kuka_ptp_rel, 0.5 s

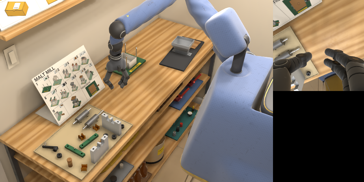R joints 115 34 -118 113 -69 13 -72, 713 -162 166, 1 0 -100, -54 -84 -1, 33, tips 0 -29 176, 15 26 178, -15 26 178. Torso joints 665. Base. Camera -147 1031 1297, 41 -67 -63, -85 -53 1

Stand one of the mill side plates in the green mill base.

PTP_REL {A1 -2.18, A2 -10.64, A3 3.40, A4 4.31, A5 2.18, A6 -2.04, A7 -3.34}
GRIP(33.6)
SET_thumb({thumb_x 0.0, thumb_y -3.0, thumb_z 1.4})
SET_index({index_x 0.0, index_y 3.3, index_z 1.2})
SET_middle({middle_x 0.0, middle_y 3.5, middle_z 1.2})
